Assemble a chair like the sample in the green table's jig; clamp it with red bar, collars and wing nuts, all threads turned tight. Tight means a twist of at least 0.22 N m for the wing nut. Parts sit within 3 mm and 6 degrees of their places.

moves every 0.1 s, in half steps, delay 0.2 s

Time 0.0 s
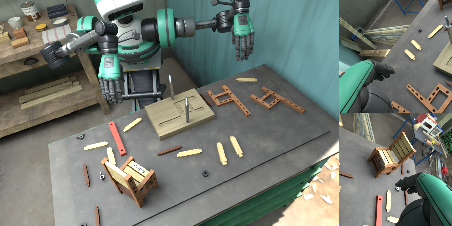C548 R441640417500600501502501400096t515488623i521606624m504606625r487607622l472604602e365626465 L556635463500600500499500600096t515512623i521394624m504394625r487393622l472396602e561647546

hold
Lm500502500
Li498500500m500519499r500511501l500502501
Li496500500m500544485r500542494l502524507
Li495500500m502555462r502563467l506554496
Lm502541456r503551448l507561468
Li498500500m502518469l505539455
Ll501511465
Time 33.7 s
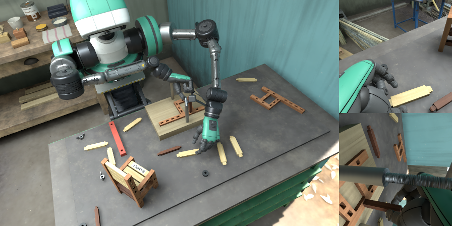C548 R505676432527572436592502540001t516537624i516560625m507545562r490543556l478542551e394627415 L507692384451587492484500599022t515479624i515427625m506456575r490460566l479461560e531633494

Rt500499500i500500501 L499466502
Ri500501500 L498434504502498496500
Rt500498500i500501500 L499404508501498494500
Rt500498500i500502499 L495380511501496492500
Rt500497500i500503500 L497370512502496490500
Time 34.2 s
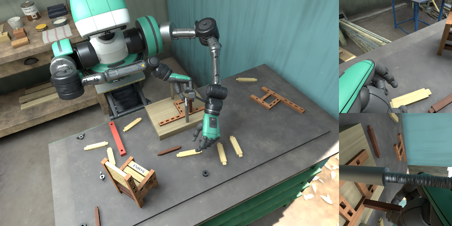C548 R505676432526573436592502540002t516536625i515562626m507545562r490543556l478542551e394627415 L508688384451587492483500599022t515479624i515427625m506456575r490460566l479461560e531630495

R500486500t500494500i500504500m500499504r500500503l500500502 L495368511504496491500
R500466500i500502500r500499504l500499503 L497370512504496491500
R492438494t499496500m500499506r500498507l501497504 L497372512504496491500
R474412489502502501500l501498505 L497374512504496491500
R446408474504504502500m500498505r500500504l500500503 L495392511503498493500
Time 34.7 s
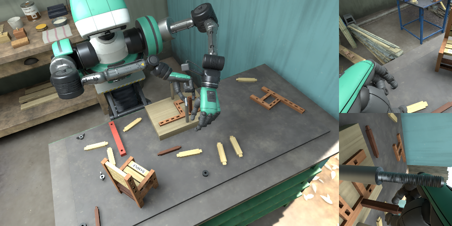C548 R505674432526573436592502540009t516531625i516565625m507544564r490542557l478541552e394626416 L507658387458590492480499598022t515479624i515427625m506456575r490460566l479461560e527615499

R416426457506508502500m500499504r500500502l500500503e414468482 L494420508502498494500
R398446445507510503500r500500502e398478480 L497454503
R392454442507510503500m499500502 L498480499501500498500
R392454442507510503500m499501502l501500501 L500494500
R389456443509510504500r500499501
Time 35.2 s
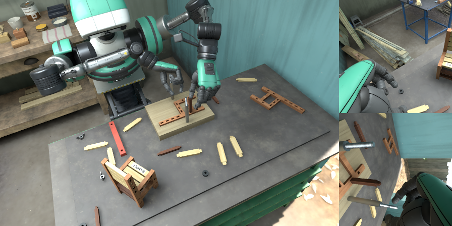C548 R489654424523575438593501536011t515528625i516566625m507542572r490541564l478539558e378618413 L507631390465593493477498597022t515479624i515427625m506456575r490460566l479461560e522606499

R388460443509510504500e388510502
R387474440509510504500m500501501e391514510
R388500441509510504500e391526514
R390528442507512503500e396538518
R393552445507512503500e397546525
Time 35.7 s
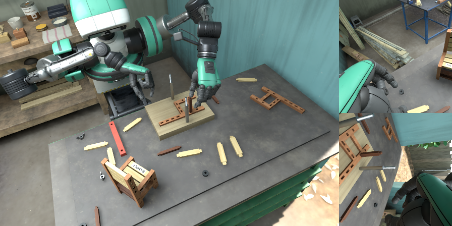C548 R464645412518579442596500529011t515528625i516566625m506543574r490540566l479539559e350620412 L507631390465593493477498597022t515479624i515427625m506456575r490460566l479461560e522606499

R395560446507510503500
R399566447509508504500
R399564445510510502500
R400564448508510501500
R401562451507510503500
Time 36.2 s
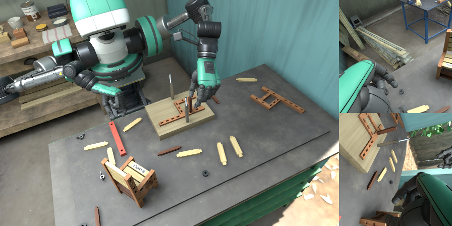C548 R434656396511584447598500521011t515528625i516566625m506544574r490540566l479539559e324632419 L507630390465593493477498597022t515479624i515427625m506456575r490460566l479461560e522606499

R418554458506508502500
R440540467506506502500
R465522480
R484508491
R496502498
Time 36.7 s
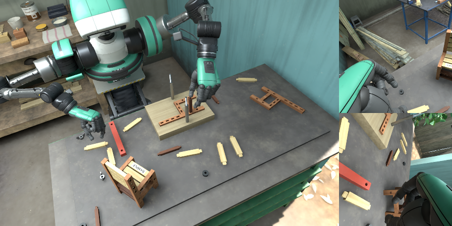C548 R412670385507587452599499514011t515528625i516566625m506544574r490540566l479539559e308641431 L507630390465593493477498597022t515479624i515427625m506456575r490460566l479461560e522605499

hold
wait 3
R502498501
hold
hold
hold
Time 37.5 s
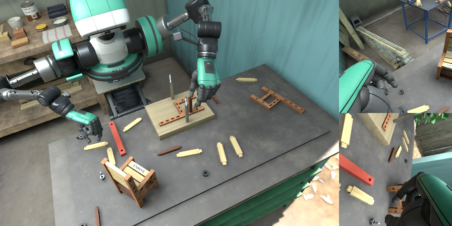C548 R410671384506588452599500513011t515528625i516566625m506544574r490540566l479539559e307641432 L507630389465593493477498597022t515479624i515427625m506456575r490460566l479461560e522605499

L502498501
L505496504500498500500
L511492509500496500500
L521488518500492500500
L530484526499490502500
L537480536498486504500e507492538
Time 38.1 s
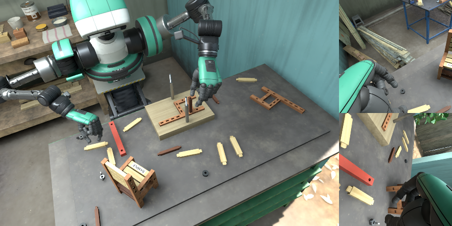C548 R411671384506588452599500513011t515528625i516566625m506544574r490540566l479539559e307641432 L508630390465593493475498597022t515479624i515427625m506456575r490460566l479461560e522605500

L544476543498484504500e507490544
L550474550500482504500e509492550
L556474557499480506500e511498555
L557476564498476510500e512502562
L559480571499474513500e512508568
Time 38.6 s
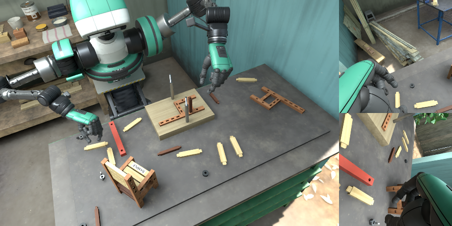C548 R411671384506588452599500513011t515528625i516566625m506544574r490540566l479539559e307641432 L519624400463592487462498593022t515479624i515427625m506456575r490460566l479461560e524604510

L556480577500474515500e511512570
L552486581499476517500e512520573
L547494583498476521500e511530575
L541500581496476524500e512538573
L532510577496478529500e513550566
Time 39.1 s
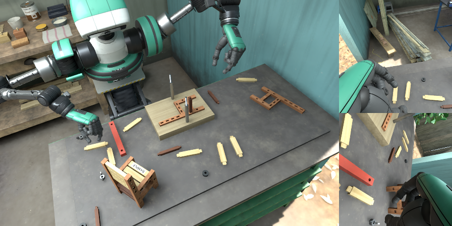C548 R411671384506588452599500513011t515528625i516566625m506544574r490540566l479539559e307641432 L533620419456587476443494582022t515479624i515427625m506456575r490460566l479461560e527607527

L518514569497482532500e513556560
L506514561496488529500e511560550
L496498550491498516500e506550542
L489486541488506503500e504546532
L481478533484512497500e505544524
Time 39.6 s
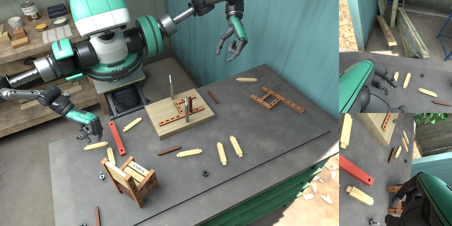C548 R411671384506588452599500513011t515528625i516566625m506544574r490540566l479539559e307641432 L538621435442574465434483573022t515479624i515427625m506456575r490460566l479461560e530620544

L475480528484514497500e506546516
L468480523484516497500e507548509
L461480516485518495500e508546501
L450478509483520495500e510542491
L443476506482522492500e512538483
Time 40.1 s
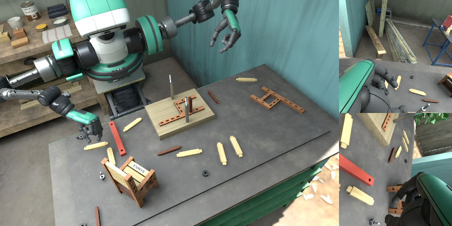C548 R411671384506588452599500513011t515528625i516566625m506544574r490540566l479539559e307641432 L532616444438568460442494581022t515479624i515427625m506456575r490460566l479461560e532632550

Re499498497 L441478505484524487500e509536480
L443476506486522483500e510524478
Re497492501 L441474505487520479500e509514474
Re498500499 L439476504488518477500e509510469
L437474499485520474500e511504465
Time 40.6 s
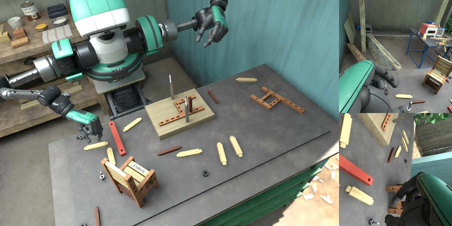C548 R411671384506588452599500513011t515528625i516566625m506544574r490540566l479539559e307640432 L518611445439569463458512590022t515479624i515427625m506456575r490460566l479461560e534641546

L424474478480522472500e514510447
L404470456470526468500e514508421
L422488433480520470500e512502403
L476520415505504478500e506494407
L518552403526490485500e499488408
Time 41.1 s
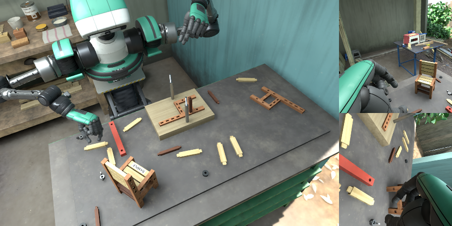C548 R411671384506588452599500513011t515528625i516566625m506544574r490540566l479539559e307641432 L499605440450577460482536592022t515479624i515427625m506456575r490460566l479461560e537644533

L526562405533484484500e492484407
L520562413534484482500e486482411
L512556422532482477500e482478420
L509548434528482475500e479470432
L506542446526482474500e478470440
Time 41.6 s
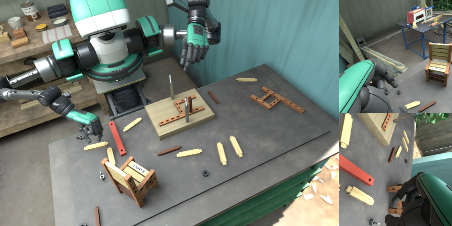C548 R411671384506588452599500513011t515528625i516566625m506544574r490540566l479539559e307641432 L502616419464590474480519596022t515479624i515427625m506456575r490460566l479461560e536640509

L508534457524482475500e477468448
L506528466519484476500
L506518472516486479500
L505514478512488481500
L503508484509490484500
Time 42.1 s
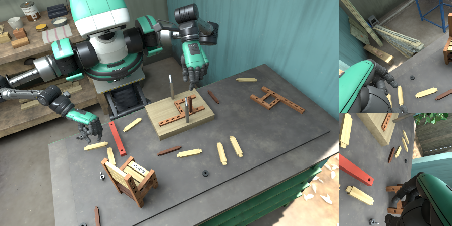C548 R411671384506588452599500513011t515528625i516566625m506544574r490540566l479539559e307641432 L504626406487599492468503595022t515479624i515427625m506456575r490460566l479461560e531633494

L502506490507492488500
L502502494503496493500
L501500498502498496500
hold
hold
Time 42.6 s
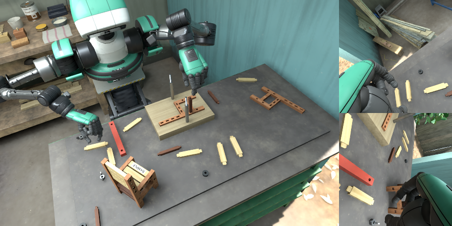C548 R411671384506588452599500513011t515528625i516566625m506544574r490540566l479539559e307641432 L505629403500600500461500592022t515479624i515427625m506456575r490460566l479461560e527630488

L501500498498502504500
L503508493497504507500
L505544485494506513500e513524514
L507584475494508519500
L508612471491512525500
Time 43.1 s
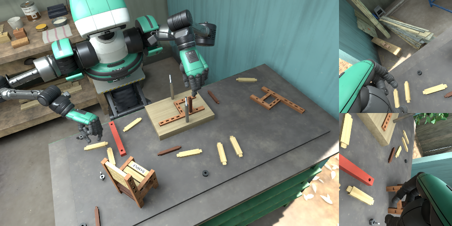C548 R410671384506588452599500513011t515528625i516566625m506544574r490540566l479539559e307641432 L505630402497600499462500593022t515479624i515427625m506456575r490460566l479461560e527630488

L509618469491512526500
L507618468491512526500
L507618468491512526500
L508620466491512526500e506560522
L508620466493510527500e501554513
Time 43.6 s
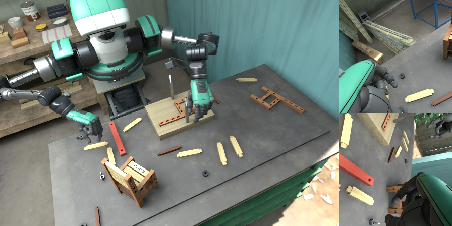C548 R411671384506588452599500513011t515528625i516566625m506544574r490540566l479539559e307641432 L506658393476597494472499596022t515479624i515427625m506456575r490460566l479461560e532646494

L509616469493510525500e494552504
L508606471494510524500e488550497
L505582478495508517500
L502556486497504512500
L501526492498502506500
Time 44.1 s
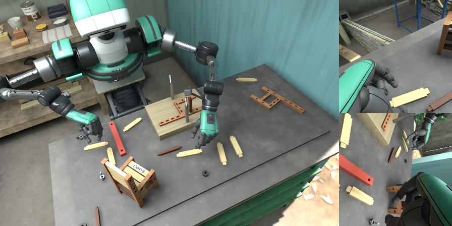C548 R411671384506588452599500513011t515528625i516566625m506544574r490540566l479539559e307641432 L508684386456589492481499598022t515479624i515427625m506456575r490460566l479461560e531660496

hold
hold
L499498502
R500498500t500497500i499502500 L500502500
R499490502503504499500t500492500i499507500 L501512498
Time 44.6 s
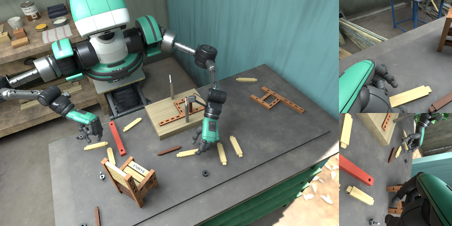C548 R411671384506588452599500513011t515528625i516566625m506544574r490540566l479539559e307641432 L508692384451587492483500599022t515479624i515427625m506456575r490460566l479461560e530664495

R497484503508510497500 L501524494500502500500t500497500i500502500
R492494503519520495500 L500530496t500494500i500504500
R487510505529532493500 L498528499
R482524505539542491500 L499516502t500496500i500504500
R481528509542546488500 Lt500496500i500504500
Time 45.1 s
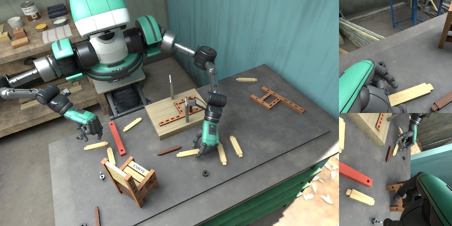C548 R409670385504592460600497503022t515521625i515572625m506544574r490540566l479539559e307640432 L508697383451587492484500599017t515475624i515429625m506456575r490460566l479461560e529665495

R479530508544548489500 Li500504500
R477530508544550489500 Lt500496500i500504500
R475532507545550487500 Lt500496500i500504500
R474532509545550482500 Lt500496500i500504500
R474532510539550475500 Lt500498499i500502499m500500499
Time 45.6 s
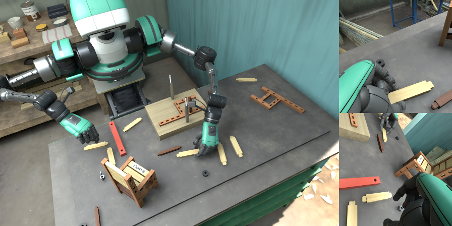C548 R404678388503600495592495460023t515521625i515573625m506544574r490540566l479539559e305642435 L508698383451587492484500599010t515470624i515435625m506456575r490460566l479461560e529666495

R474532510535550469500 L500498500t500491497i501509497m500500498r500500498l500500498
R471534511530548465500 L500482500t501484495i502515495m500500497r500500497
R470534513527548462500e462510573 L495460502499500497500t500490497i501508498m500500497l501500497
R469534515526548461500e467510577 L468436508503498484500t501493498i501506498m500500497r500500497
R471534516525548463500e472512575 L437426519506496470500m500500497r500500497l501499497
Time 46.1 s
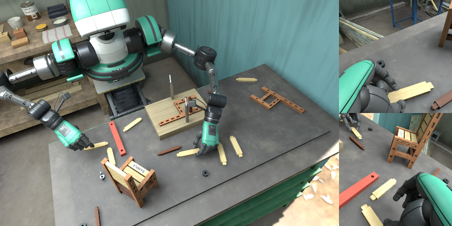C548 R399685391528594519568495426023t515521625i515573625m506544574r490540566l479539559e298644446 L508697383451587492484500599007t515469624i515437625m506456573r490460564l479461558e529666495

R474528515521544466500 L412420527510494456500t501492498i501509498m500500497
R478526515520538469500 L399428532513494451500t501490497i502510497m500500497r500500497l500500498
R484520511516528479500 L394430533511494448500t501488497i502512497m500500497l500500498
R491514505510518487500 L394430533512494446500t501486496i502514496m500500497r499500497l500500498e466436428
R497506503505508493500 L398432534512494446500t502484495i502515495m500500497l500499498
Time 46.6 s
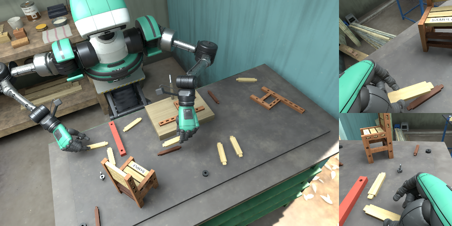C548 R393693395565574518529498404023t515521625i515573625m506544574r490540566l479539559e291646464 L490679389480598497480499598008t515469624i516436625m506456568r491460560l479460554e530656491

L406436540513492445500t501483494i502516494m500500497r500499498
L439450554517492442500i502517494l500499499e441430435
L477466568520492439500m500499498l500499499e456414466
L521486581523492438500t502483495r499499499e477404499
L550500591523492438500e492402523
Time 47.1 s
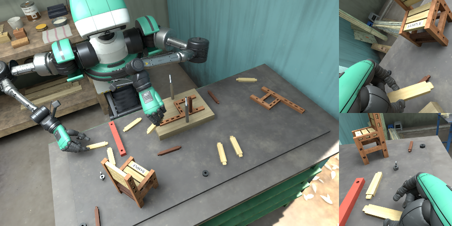C548 R393694396569570516523500403023t515521625i515573625m506544574r490540566l479539559e291646467 L472665399523597506473501596007t515468624i515437625m506456564r490459557l479459552e518639473

L565510596524492439500e495412533
L569510593524492440500r500498499e488418532
L564514584521492446500e482428527
L552516571517492455500e473430521
L533528545513494471500e469450506
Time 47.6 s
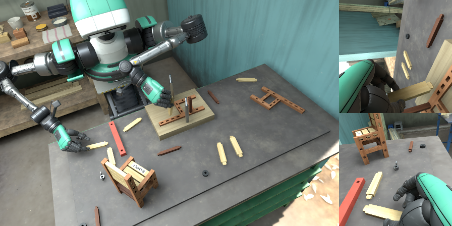C548 R393694396569571516523500403023t515521625i515573625m506544574r490540566l479539559e291646467 L487664424571565526466500594007t515468624i515437625m506455563r490457556l478458551e515617478

L515534520e472474494
L504526506t501485495i502514496e483490493
L502510501t501491498i502509498
Lt501493498i501507498
hold
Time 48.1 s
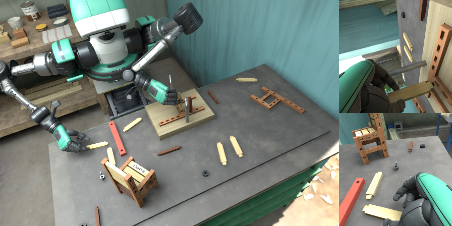C548 R393694395569571517523500403023t515521625i515573625m506544574r490540566l479539559e291646467 L493669432580550532463501593008t515468624i515436625m506455563r490457556l478458551e509606480

L500500500
L502506501499500502500e499498502
L505512504e500494504
L505510504497500501500e500494504
L503504503499500502500e500496504
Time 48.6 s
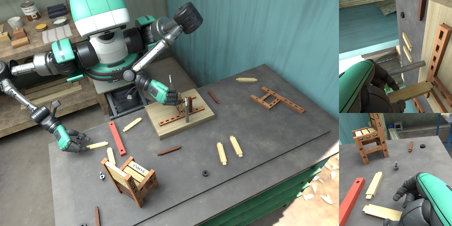C548 R393694395569571517523500403023t515521625i515573625m506544574r490540566l479539559e291646467 L493670432580551532463500593008t515469624i515436625m506455563r490457556l478458551e509606480

L500500500
hold
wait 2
L500500500501500498500
L498500499500500496500e485492494
L499502497501500494500e479484493
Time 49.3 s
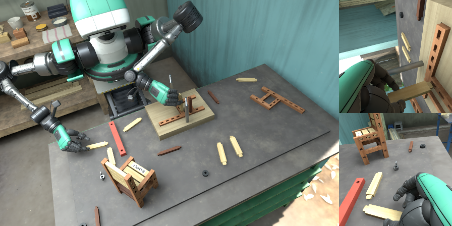C548 R393694396569571516523500403023t515521625i515573625m506544574r490540566l479539559e291646467 L494671432579552532463500593008t515469624i515436625m506455563r490457556l478458551e509605480

L499502497e480484496
L500506500e488490497
L501508503
L502510501
L500510500
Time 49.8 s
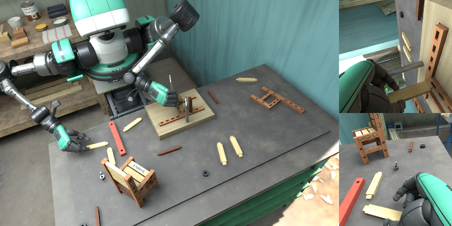C548 R393694396569571516523500403023t515521625i515573625m506544574r490540566l479539559e291646467 L493672432581549532463501593008t515469624i515436625m506455563r490457556l478458551e505602479

L498510499
L498510499
L500508500
hold
hold
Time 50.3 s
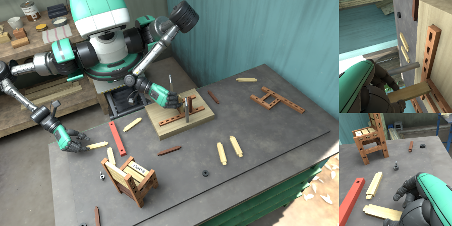C548 R393694396569571517523500403023t515521625i515573625m506544574r490540566l479539559e291646467 L493674432581549532463501593008t515469624i515436625m506455563r490457556l478458551e505603478

R501514503 Lt500494499i501506499
R503528503t500505500i500497500 Lt500498500i500502500
R503534503t500507500i500495500 Lt500501500i500499500
R502528501t500507500i500495500 Lt500501500
R500516500t500506500i500495500 Lt500502500i500498500
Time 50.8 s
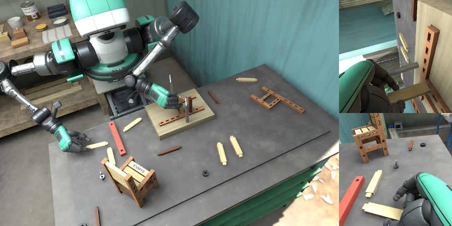C548 R393697396569571516523500403022t515521625i515572625m506544574r490540566l479539559e291646466 L493675432581549532463501593009t515469624i515436625m506455563r490457556l478458551e505604478

Rt500505500i500495500 L500496500t501502500i500498500
Rt499505500i500495500 L500480500t501504500i500497500
Rt499505500i500495500 L500458500t500504500m500501504r500501502l500501502
Rt499502499i500499499 L500426500t500504500i500498500m500501506r500502506l500501503
Rt499509497i501492498m500500499r500501499 L504404500501500503500m500500506r500501504l501503504e510462552
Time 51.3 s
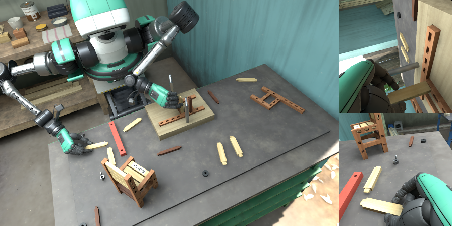C548 R393700396569571516523500403010t516530625i515565626m506544574r490540566l479539559e291646465 L493674432581549532463501593014t515472624i515433625m506455563r490457556l478458551e505603478

Rt499516495i502486496m500500497r500500497l500500498 L524398500497500512500i500499500m500499504r500503504l501501505e528468575
R500498500t500514495i502487496 L550410500491500525500m500499503r500502504e555488594
R502480501t499511497i501490497m500500497r500500497l501500497 L584442502485498539500e588524614
R506458502497498503500t500513496i502488496m500500497r500500497 L608472503480500550500m500500502l500500502e605566620
R527444507491486511500t500508498i501492498m500500497r500500497l501501498 L609494504480500550500r500500502e596590609
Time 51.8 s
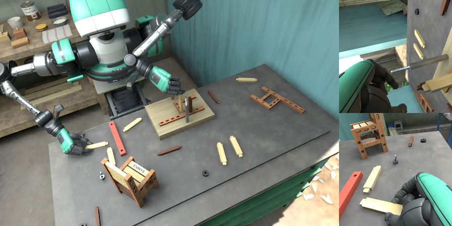C548 R393701396569571517523500403007t517532624i515563625m506544572r490540564l479539558e291646465 L498653432577557531463500593018t515476624i515430625m507455570r490460562l479461557e511597494

R552438512482474521500m500500497r500500497l500500498 L596496505481500544500m500500502e569586591
R571442518478462532500m500500497r500500497l500500498 L569498502486500531500r500499501l500500501e542568560
R581442520471456536500m500500497l500500498 L544498499491500520500m500501501r500499501e524548535
R586444522471452537500m500500497r500501498l500501498 L520500500496500509500m500501501e511526514
R588446523471452537500m500500497r500501498 L506500501
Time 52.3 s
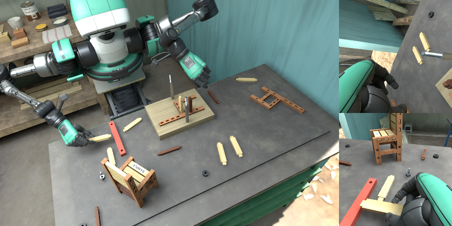C548 R402688398556581519539494408008t516531624i515564625m506544568r490540560l479539554e293646458 L520650432548585519463500593018t515476624i515430625m507455572r490460565l478461559e531615518

R589446526471452536500l500501499 Lm500501501
R590446528471452536500m500501498r499501499l500501499
R590450528468452534500e604452401
R589456530465452531500e607450418
R587466531459452524500t501509497r500502499e599456438
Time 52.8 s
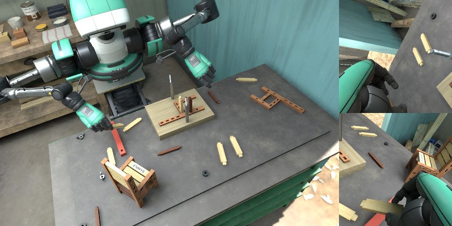C548 R422675404519598512576493435008t516531624i515564625m506544564r490541557l478541552e310641429 L523650432545588518463500593018t515476624i515430625m507457574r490460566l478461560e533618520

R586476533457452514500t501511497i502489497e590468454
R582486533454452506500t501513496i502487496e577474468
R580494532453452503500t501514496i502485495
R578496532452452501500t502516495i503484494
R578498532452452501500t502518494i503482494
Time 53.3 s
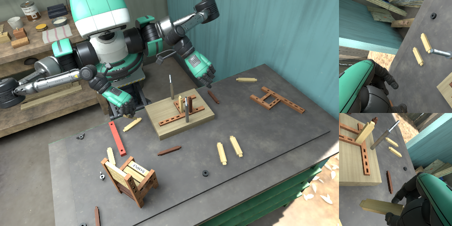C548 R443668410501598479597493475008t516532624i515564625m506545563r490543556l478541551e335630413 L523650432545588518463500593018t515476624i515430625m507457574r490460566l478461560e533618520

R576498531452452499500i503483494
R574498530454454500500l500501499e560486491
R568500525458458501500
R557504520462464501500
R536518513477476499500
